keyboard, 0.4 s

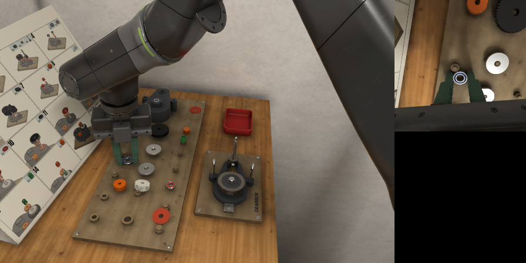R -138 485 531, 0 100 0, 99 0 17, 22. Camera 498, 2 61 79, 100 -2 0

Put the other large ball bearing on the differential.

> d9 r26 s3 e1 x8
